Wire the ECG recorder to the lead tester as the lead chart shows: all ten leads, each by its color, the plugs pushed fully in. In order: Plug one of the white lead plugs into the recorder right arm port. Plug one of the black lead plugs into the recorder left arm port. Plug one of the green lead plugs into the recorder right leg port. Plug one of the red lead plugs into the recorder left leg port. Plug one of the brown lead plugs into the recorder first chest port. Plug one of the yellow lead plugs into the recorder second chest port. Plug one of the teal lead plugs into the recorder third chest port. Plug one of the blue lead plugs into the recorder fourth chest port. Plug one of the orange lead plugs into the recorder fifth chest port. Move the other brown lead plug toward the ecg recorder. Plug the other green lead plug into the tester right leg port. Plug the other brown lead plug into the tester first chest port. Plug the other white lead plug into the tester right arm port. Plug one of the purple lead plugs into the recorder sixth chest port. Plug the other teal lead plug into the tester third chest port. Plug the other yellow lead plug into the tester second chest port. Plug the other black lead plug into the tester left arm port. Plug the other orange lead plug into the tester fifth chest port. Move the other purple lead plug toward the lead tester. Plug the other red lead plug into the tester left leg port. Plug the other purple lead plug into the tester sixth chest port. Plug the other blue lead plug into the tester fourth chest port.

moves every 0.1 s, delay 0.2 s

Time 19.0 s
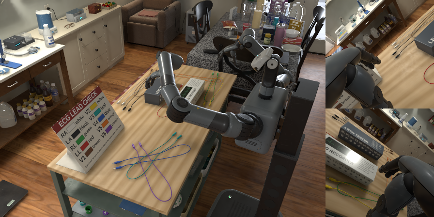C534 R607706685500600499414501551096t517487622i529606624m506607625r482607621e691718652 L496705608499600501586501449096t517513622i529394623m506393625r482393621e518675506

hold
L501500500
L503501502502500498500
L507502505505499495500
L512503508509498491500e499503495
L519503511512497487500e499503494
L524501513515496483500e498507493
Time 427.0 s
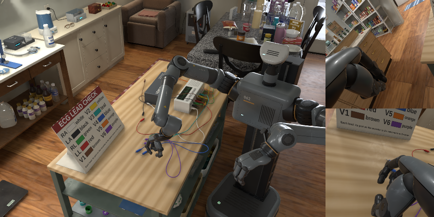C534 R489747517495595470442521579011t517527607i526566609m506543575r487540566e521665592 L569703440481598494593521530000t516458623i524448625m506449624r487449621e690677460

R501500499 L501500499 B500500453
B500500467
R501499497 B500500482
L502500498
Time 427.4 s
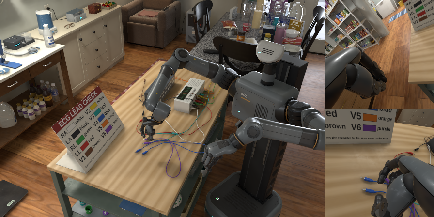C534 R480747546489595471457522588011t517527607i526566609m506543575r487540566e525665614 L545703457480598497597520513000t516458623i524448625m506449624r487449621e667677453

R501500498 L502500498
hold
hold
hold
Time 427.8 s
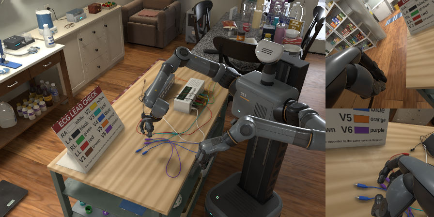C534 R479747551488595472460522589011t517527607i526566609m506543575r487540566e526665617 L541703459480598498597521509000t516458623i524448625m506449624r487449621e664677453

hold
R501513498501499503500
R501528496502499505500
R501540495503499507500
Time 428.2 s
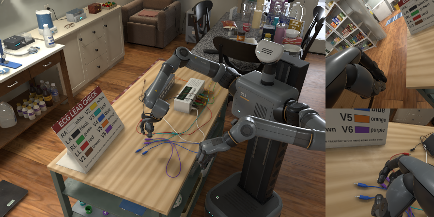C534 R479747551488595472460522589011t517527607i526566609m506543575r487540567e526665617 L541703459480598498597521510000t516458623i524448625m506449624r487449621e664677453

R500544495504498507500
R501541495503498506500
R501533496502499504500
R501518498
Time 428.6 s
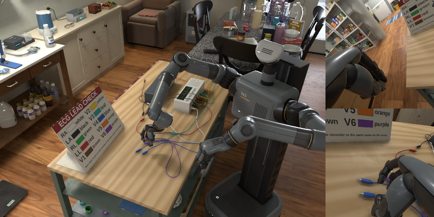C534 R479760549481595475457515589011t517527607i526566609m506543575r487540567e524670609 L542703459480598498597521510000t516458623i524448625m506449624r487449621e664677453

R501506499500500501500
Lt500499499
hold
hold
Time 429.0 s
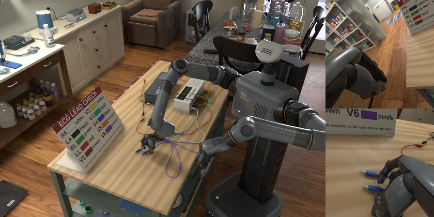C534 R479772548477595478455510589011t517527607i526566609m506543575r487540567e522674604 L541703459480598498597521510000t516458623i524448625m506449624r487449621e664677453

R499501502500501500500
R499502503
R498503504500502500500
R498504504
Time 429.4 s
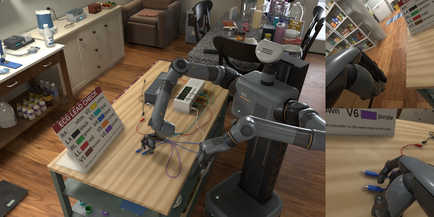C534 R479772548477595478456510589011t517527607i526566609m506543575r487540566e522674604 L541703459480598498597521510000t516459622i524448625m506449624r487449621e664677453

R499505503 Lt501498500
R500505501
R501506500
R501506500
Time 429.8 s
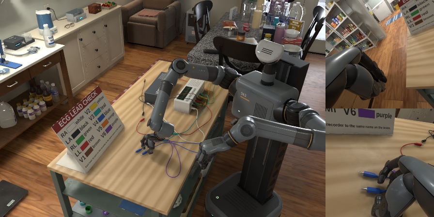C534 R478774550476595478457510590011t517527607i526566609m506543575r487540567e522675604 L541703459480598498597521510000t516459622i524448625m506449624r487449621e664677453

R500506500
R500505500
R500505500
R500505500
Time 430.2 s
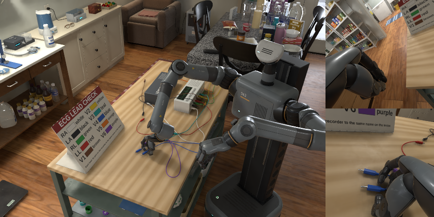C534 R479776550476595478457510590011t517527607i526566609m506543575r487540567e522677603 L541703459480598498597521510000t516458622i524448625m506449624r487449621e664677453

R500505500
R500500500
hold
hold
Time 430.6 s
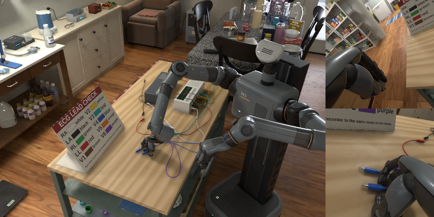C534 R478778550476595478457510590011t517527607i526565608m506543575r487540567e522678603 L542703459479598498597521510000t516458622i524448625m506449624r487449621e664676453

hold
hold
R500500500
hold
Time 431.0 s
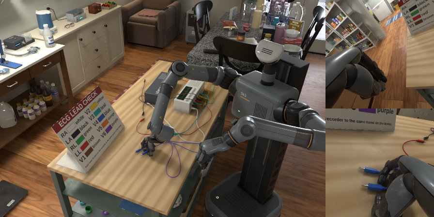C534 R478778550476595478457510590011t517527607i526565609m506543575r487540566e522678603 L541703459480598498597521510000t516458622i524448625m506449624r487449621e664677453

hold
hold
hold
Rt500505500i499495500
hold
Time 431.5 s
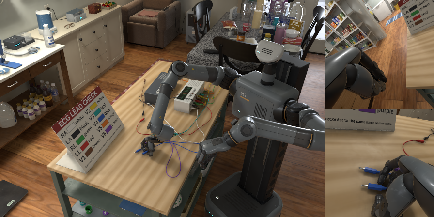C534 R478778550476595478457510590011t517527607i526566609m506543575r487540566e522678603 L541703459480598498597521510000t516458622i524448625m506449624r487449621e664677453

R500500500499501500500i499495500
Ri499495500
R500500500500500500500i499495500
Rt500501500i499495500
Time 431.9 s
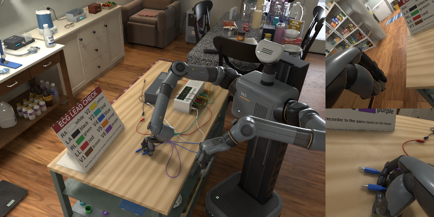C534 R478778549476595478458511590004t517531608i525561609m506543575r487540567e522678603 L541703459480598498597521510000t516458622i524448625m506449624r487449621e664677453

Rt500503500i499495500
Rt501500500i500499500
R500501500t501506497i499495496m500500498r500500499
Rt502512494i499489492m500500497r500500497
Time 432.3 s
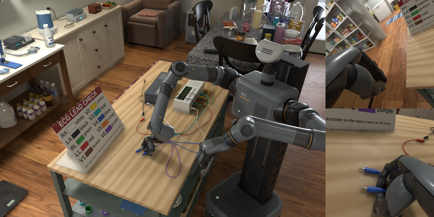C534 R478778549476595478458510590001t517532608i525556610m506543575r487540567e522678603 L541703459480598498597521510000t516458622i524448625m506449624r487449621e664677453

Rt503516492i499486490m500500497
Rm500500497r500500497
Rt503512495i499489494m500500497r500500497
Rt502507498i499493497m500500497r500500497
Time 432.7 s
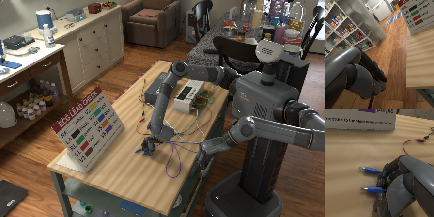C534 R478778549476595478458511590000t516534607i525554608m506544572r487540564e522678603 L541703459480598498597521510000t516458622i524448625m506449624r487449621e664677453

Rm500500497r500500497
R501493502m500500497r500500497
R504481504m500500497
R510470511498501499500m500500497r500501498
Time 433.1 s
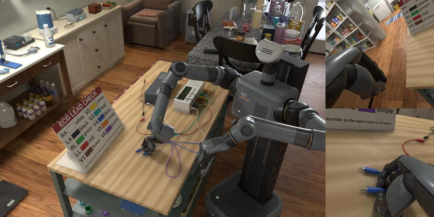C534 R478778549476595478458511590000t516534607i525554609m506544569r487540561e522678603 L542703459480598498597521510000t516458622i524448625m506449624r487449621e664677453

R518463520496503496500t502508496i499492495m500500497r500501498
R524462529493504494500m500501498
R529465535492505493500t503510495i499491494r500501499
R532470539491506492500t503511495i499489493m500501499
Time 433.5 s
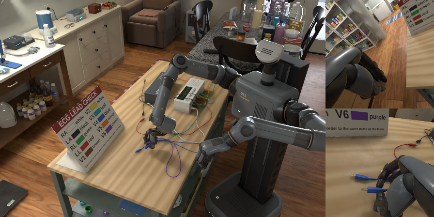C534 R483767554478594475460514590000t516534607i525554609m506544565r487541558e523671613 L541703459480598498597521510000t516458622i524448625m506449624r487449621e664677453

R534473540490506491500t503513494i499488492
R535475540490506491500t504514493i499487491r500501500
R535479540490506492500t504516492i499485490
R531485536492505493500
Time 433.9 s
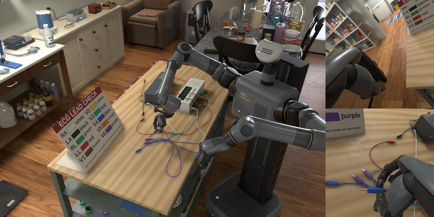C534 R495754568485592465468529590000t516534607i525554609m506545563r487542557e533667641 L541703459480598498597521510000t516458622i524448625m506449624r487449621e664677453

R525491529494504495500
R517496518496503496500
R508499508
Rt505514493i499487491
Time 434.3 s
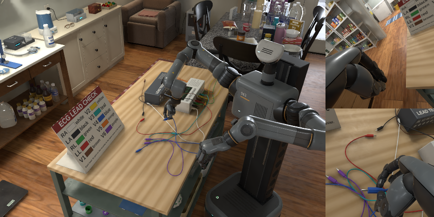C534 R510745585491587452479545587000t515535607i525554609m506545563r486543557e550674665 L542703459479598498597521509000t516458622i524448625m506449624r487449621e664677453

Rt504509496i499491494r500500499
Rt504506497i499494496
hold
B500500495
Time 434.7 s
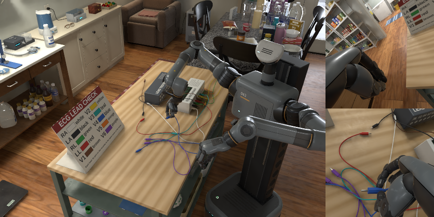C534 R512745586492587451481547586000t515535607i525554609m506545563r486543557e553676667 L541703459480598498597521510000t516458622i524448625m506449624r487449621e664677453

B500500486
B500500474
L499500502 B500500464
R499500502 B500500455
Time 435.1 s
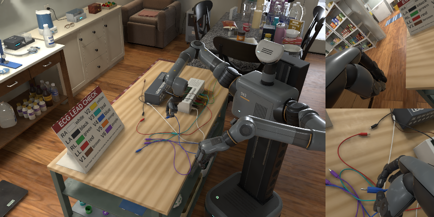C534 R512745588491587452483547587000t516534607i525554609m506545563r486543556e554676668 L540703460479598498597521508000t516458622i524448625m506449624r487449621e662677452

R500500502 B500500447
B500500440
L499499501 B500500434
B500500428
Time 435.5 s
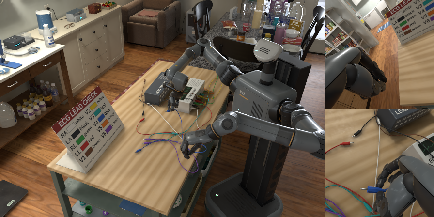C534 R514745602486587453492547588000t516534607i525554609m506545563r486543556e566676679 L527703473479598500598521498000t516458622i524448625m506449624r487449621e645677451

R500500501 B500500423
B500500421
B500500419
B500500419
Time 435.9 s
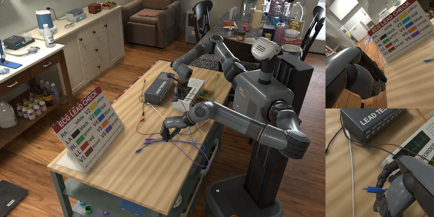C534 R523745632476587457513547588000t516534607i525554609m506545563r486543556e589676693 L505703502480598505595521475000t516458622i524448625m506449624r487449621e618677453

B500500420
B500500423
B500500427
B500500431
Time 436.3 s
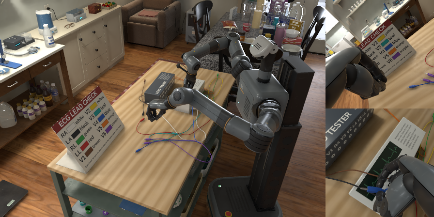C534 R539745660466587464534547582000t517534607i525554609m506545563r486543556e618676703 L491703538482598510586521453000t516458622i524448625m506449624r487449621e588677463

B500500438
B500500445
L500500499 B500500453
L500500498 B500500462
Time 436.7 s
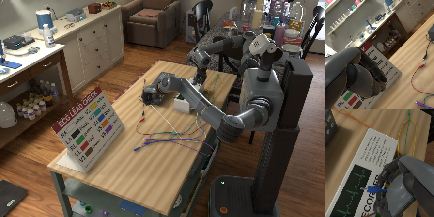C534 R558745680459587472550547573000t517534607i525554609m506545563r486543556e645676705 L486703571484598513574520436000t516458622i524448625m506449624r487449621e565677477

R499499499 B500500473
B500500482
R499500499 L500500498
R499500499
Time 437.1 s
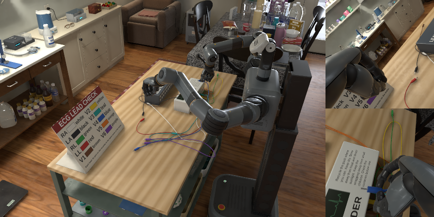C534 R571745689456587477558547566000t517534607i525554609m506545563r486543556e659676704 L486703590486598515566520428000t516458622i524448625m506449624r487449621e553677487

hold
hold
hold
L500500500
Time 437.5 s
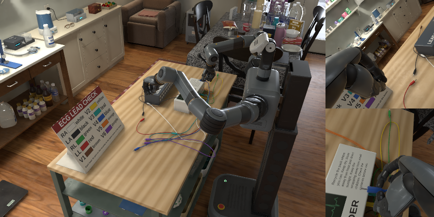C534 R572745690456587478559547566000t517534607i525554609m506545563r486543556e661676704 L486703591486598515565521427000t516458622i524448625m506449624r487449621e552677488

hold
hold
R512503499498501501500 L509504513
R523508498496502502500 L518508528500502500500
R522516499496502502500 L527512541499506499500
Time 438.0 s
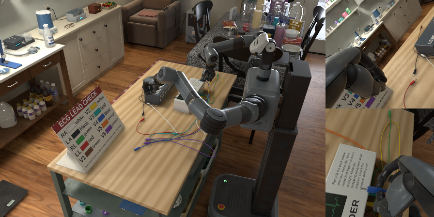C534 R572745689456587478559547566000t517534607i525554609m506545563r486543556e660676704 L486703591486598515565521427000t516458622i524448625m506449624r487449621e552677488

R515522500497502501500r500500501 L532515548498509498500
R506516501498501500500 L532519551497511498500e480504530
R501506500 L532520552497513498500e480504535
R501500500 L533519553498514498500e481505539
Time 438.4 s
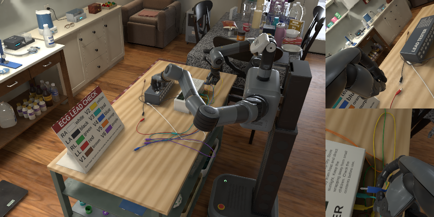C534 R580752689453585475560552561000t517534607i525554609m506545563r486543556e670680701 L498709610490598514558518420000t516458622i524448625m506449624r487449621e546679496

L534518553497515498500
R501499501 L534518552497516499500
L534520553497516499500
R500500501 L533521552497515499500
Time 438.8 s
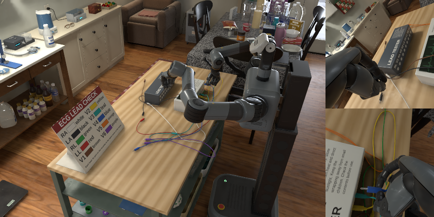C534 R580753689453584474560552561000t517534607i525554609m506545563r486543557e671680700 L513718633495599510539511409000t516458622i524448625m506449624r487449621e537681513

R501500501 L533522552497515499500e497505552
L532524551497515499500
L531525550497514500500
L530528549497513500500
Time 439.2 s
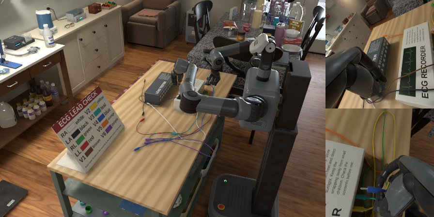C534 R580753690453585474560552561000t517534607i525554609m506545563r486543557e672681700 L527727656499600506517506402000t516458622i524448625m506449624r487449621e533684536

R501500500 L527530545498511500500
R501499501 L521530536499509500500
L514526526499506500500e512512528
Re501500500 L506515513e506504515
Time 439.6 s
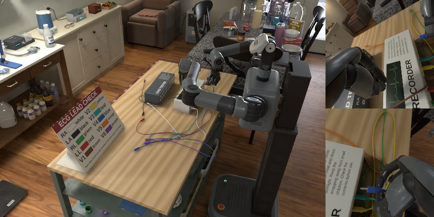C534 R581753690453585474560552561000t517534607i525554609m506545563r486543557e672681700 L540740677500600500498500400000t516458622i524448625m506449624r487449621e537690560

hold
L499500499501500501500
hold
hold
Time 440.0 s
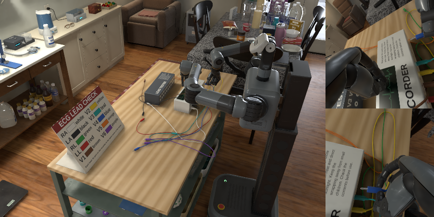C534 R581753690453584474560552561000t517534607i525554609m506545563r486543557e672681700 L542746682500600499495499400000t516458622i524448625m506449624r487449621e541693568

R500509500 L499505500500500499500
R500517500499501500500 L498511500499500499500
R499520500499501499500 L498513501
R499520501 L499512501
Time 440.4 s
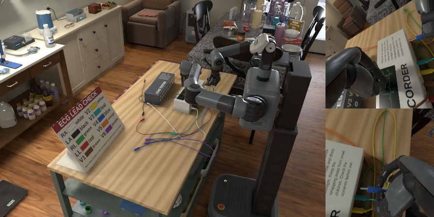C534 R581755690453584474560552561000t517534607i525554609m506545563r486543557e672681700 L542747682500600500494500400000t516458622i524448625m506449624r487449621e541694568

R500517500 L501510499
R500515500499501499500 L501508498
R499514500 L500507498
R499514500 L500508498
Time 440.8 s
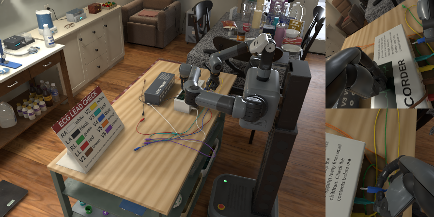C534 R580762690454585474561552560000t517534607i525554609m506545563r486543557e668679702 L542752682501600499494499400000t516458622i524448625m506449624r487449621e541696568

R499512501499501499500 L500509498t500499499i500501500
R498509501
R498507501
R498506501
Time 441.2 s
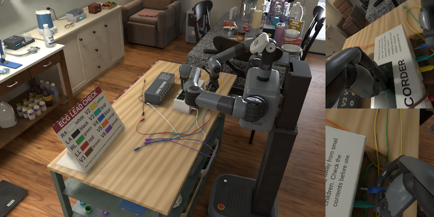C534 R580768690454585473563552558000t517534607i525554609m506545563r486543557e663677704 L542752682500600500495500400000t516459622i524448625m506449624r487449621e541697568

R497503501 Lm500501500
R496501502
R495500502
R495500502
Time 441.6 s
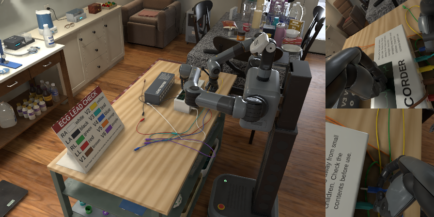C534 R579771690455585473563552558000t517534607i525554609m506545563r486543557e660677705 L542752682501600500495500400000t515459622i524449625m506449624r487449621e541697568

hold
R498500501
hold
Rt503508497i500492495
Rt503511495i499490493
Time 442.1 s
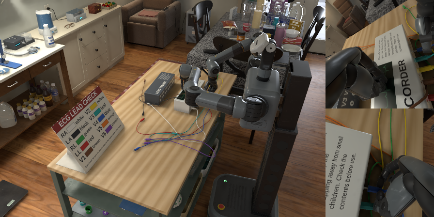C534 R578771691455585473563552558000t517534607i525554609m506545563r486543557e659677705 L542752682500600500495500400000t515459622i524449625m506449624r487449621e541697568

R497500501t503513494i499488492 L500510498
R495499501500499500500t504514493i499486491 L500512498i500501500
R493499501t504516492i499485490 L500513497
R491499502t504516492i499484489 L500514497
R490500503 L500515497
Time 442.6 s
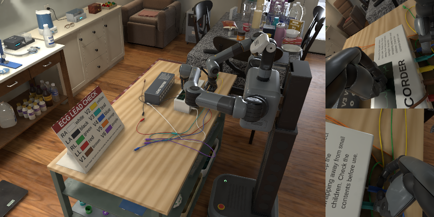C534 R577770691455585473563552558000t517534607i525554609m506545563r486543557e658677705 L542752682500600501495501400000t515460622i524450625m506450624r487449621e541697568

R490500503
R488499504 Lt501493498i500503498m500502499
R487499504 Lt503482494i499509496m500505498
R486500504 Lt505472488i499515493m500508496
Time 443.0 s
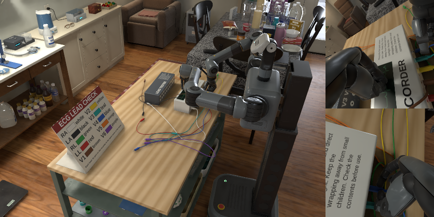C534 R576770692455585473563552558000t516535607i525555609m506545563r486543557e656676706 L542752682500600501495501400000t515460622i524450625m506450624r487449621e541697568

R487500503 Lt505474488i499515493
R490499502 Lt505475488i499516492
L500515497
hold
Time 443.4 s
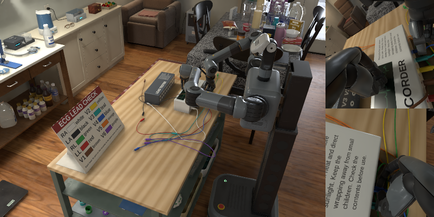C534 R575770692455585473563552558000t515536606i525555609m506545563r486543557e654676706 L542752682500600501495501400000t515455622i524450625m506450624r487449621e541697568

Lt504479490i499514494m500506497
Rt504511495i499487492 Lt503487494i499509496m500504498
R495500499t501504499i499495498 Lt502495497i500504498m500501499
R499500497t500499500i500500501 Lt501502500i500500499m500499500
R501500497t500498500i500501500 L500515497t501502500i500499500
R501501497t500497500i500501499 L500513497t500501500m500499501
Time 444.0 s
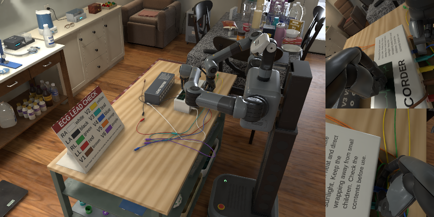C534 R575770692454585473563552558000t515536606i525556609m506545563r486543557e655676706 L542752682500600501495501400000t515457622i524449624m506449624r487449621e541697568

R500501498t500497500i500501499 L499505498499500500500t501495498i500503499m500501500
Rt500494500i500506499m500500502r500499501 L498495499500499500500t503484493i499510496m500504498
R501500499t501493500i501509499m500499506r500499505 L496484495t504474488i499516493m500508496
R502497500t502495501i501509500m500498507r500497507 L494474488501499500500i499516493e493485486
